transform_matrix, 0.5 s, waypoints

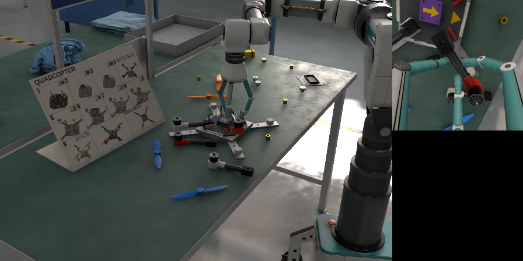R 488 73 101, 0 0 -100, -74 68 0, 23, tips 0 -19 199, 13 8 197, -17 11 200. Base. Camera 424 1435 817, 12 -87 -49, -99 -13 0
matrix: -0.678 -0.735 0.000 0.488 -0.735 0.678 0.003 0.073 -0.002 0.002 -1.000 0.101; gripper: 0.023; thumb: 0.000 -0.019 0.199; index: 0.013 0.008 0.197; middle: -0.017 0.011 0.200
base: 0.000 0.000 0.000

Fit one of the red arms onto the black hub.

matrix: -0.671 -0.741 0.033 0.487 -0.741 0.672 0.017 0.072 -0.034 -0.013 -0.999 0.088; gripper: 0.009; thumb: 0.000 -0.016 0.199; index: 0.004 0.002 0.194; middle: -0.011 0.012 0.198
